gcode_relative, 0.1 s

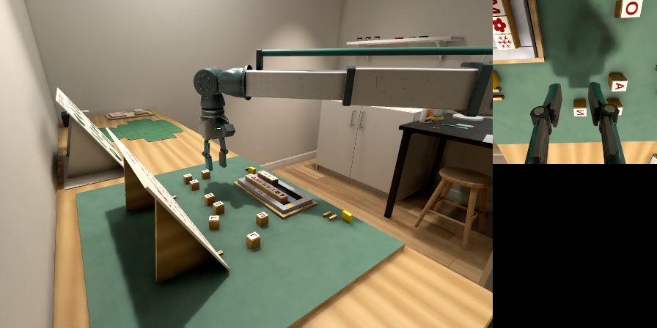R 587 -681 85, -1 0 -100, 100 0 -1, 32. Base. Camera 899 -44 370, -51 -77 -38, -83 55 -1

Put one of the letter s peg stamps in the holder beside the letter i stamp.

G91 G1 X13.7 Y-12.3 Z-5.6
